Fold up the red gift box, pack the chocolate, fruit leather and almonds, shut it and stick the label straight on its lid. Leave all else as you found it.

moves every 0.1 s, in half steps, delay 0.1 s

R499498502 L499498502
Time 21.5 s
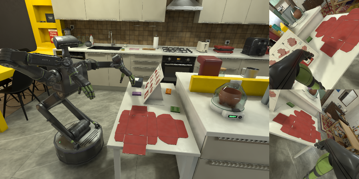C525 R422608457499600500591501458096t515488623i521606624m504606625r487607622l472604602e327548446 L486619535501600500409500542096t515512623i521394624m504394625r487393622l472396602e461601616

R499494502 L499494502
R499484502e500488500 L497484501e500488500
R497472501e500474500 L497472501e500474500
R497460501e500462500 L499460502e500462500
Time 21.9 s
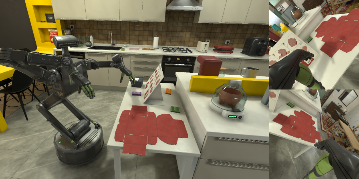C525 R422606457499600500591501458096t515488623i521606624m504606625r487607622l472604602e327547447 L486617535500600500409500542096t515512623i521394624m504394625r487393622l472396602e461600616

R499452502e499458502 L499452502e500456500
R499448502e499458502 L499450502e501456498
R498450504e499458502 L497452501e501458498
R497456503e500460500 L497456501e500460500
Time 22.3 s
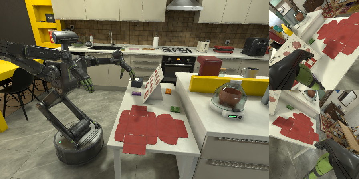C525 R422596456499600500591501458096t515488623i521606624m504606625r487607622l472604602e327538447 L486607535501600500409500542096t515512623i521394624m504394625r487393622l472396602e461591616

R497460501e501460498 L497460501e499460502
R497458501e500458500 L499456502e500458500
R499458502e502458501 L499458502e500460500
R499458502e502460501 L499458502e500460500
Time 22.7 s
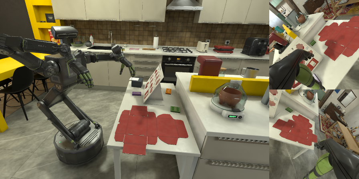C525 R422587456499600500591501458096t515488623i521606624m504606625r487607622l472604602e326529447 L486598535501600500409500542096t515512623i521394624m504394625r487393622l472396602e461582615

R499458502e500460500 L499458502e500462500
R498458504e500460500 L498458504e500460500
R498460504e501460498 L497460501e500462500
R497458501e501458498 L497456501e500458500
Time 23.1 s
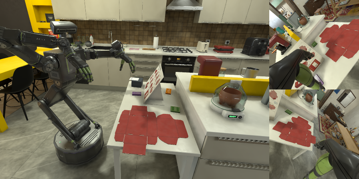C525 R422578457499600500591501458096t515488623i521606624m504606625r487607622l472604602e326521447 L486589535500600500409500542096t515512623i521394624m504394625r487393622l472396602e461573616

R497454501e500456500 L497454501e500456500
R499454502e502456501 L499456502e500458500
R499462502e503460499 L499464502e499462502
R499474502e503464497 L498474504e498468504
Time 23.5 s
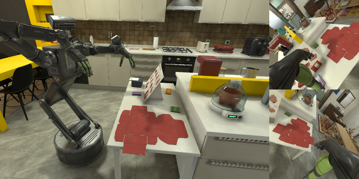C525 R422569456499600500591501458096t515488623i521606624m504606625r487607622l472604602e326511447 L486580535501600500409500542096t515512623i521394624m504394625r487393622l472396602e461564615

R497488503 L498486504
hold
R497496501
hold
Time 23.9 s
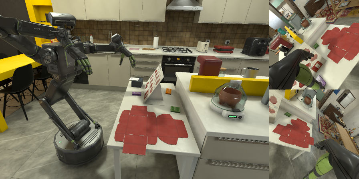C525 R422567457499600500591501458096t515488623i521606624m504606625r487607622l472604602e327507446 L486578535500600500409500542096t515512623i521394624m504394625r487393622l472396602e461560616

R499496502 L497496501
hold
B501497502
B503490506
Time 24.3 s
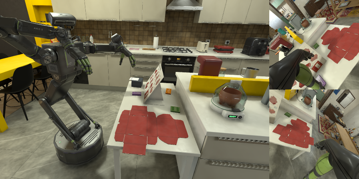C525 R422567457499600500591501458096t515488623i521606624m504606625r487607622l472604602e327507446 L486578535501600500409500542096t515512623i521394624m504394625r487393622l472396602e461560616

B507480511
B510471515
B512464520
B515457524
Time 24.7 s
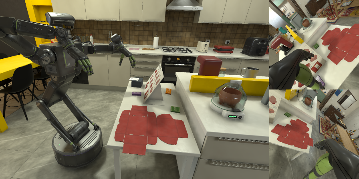C525 R425567450499600500592501462096t515488623i521606624m504606625r487607622l472604602e329507438 L486578531500600500408500539096t515512623i521394624m504394625r487393622l472396602e458560611

B517451527
B519446530
B521443532
B522440534
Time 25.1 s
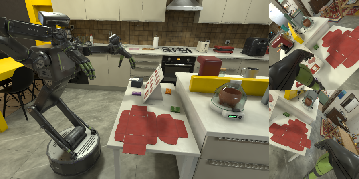C525 R433567431499600500596501471096t515488623i521606624m504606625r487607622l472604602e340507408 L486578518501600500404500530096t515512623i521394624m504394625r487393622l472396602e450560594

B522438535
B522438535
B522439534
B521442532
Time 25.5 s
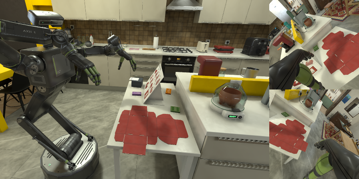C525 R443567414499600500598501480096t515488623i521606624m504606625r487607622l472604602e350507386 L487578505500600500402500521096t515512623i521394624m504394625r487393622l472396602e445560580

B519446530
B517451528
B515456525
B513463521
